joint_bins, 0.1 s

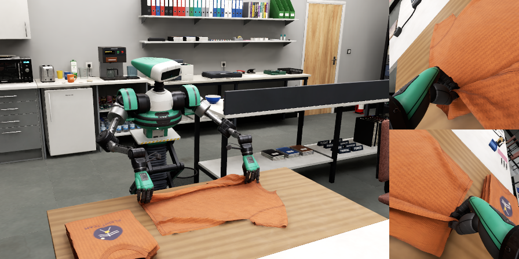R joints 60 34 -39 67 45 -70 12, 657 -283 45, -17 0 -99, 98 7 -17, 0, tips 14 38 125, 22 51 126, 3 51 126, -12 46 122, -27 49 109. L joints 54 36 -36 74 43 -72 13, 633 283 32, -18 2 -98, -98 8 18, 0, tips 16 -40 125, 22 -51 126, 5 -48 126, -12 -47 122, -28 -88 110. Torso joints 204. Base. Camera 2192 -777 819, -87 42 -26, 43 90 1

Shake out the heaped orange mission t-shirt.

128 128 128 128 128 128 128 0 128 128 128 128 128 128 128 128 128 128 128 128 128 128 128 128 127 128 127 128 129 127 0 128 128 128 128 128 128 128 128 128 128 128 128 128 128 128 128 128 128 128
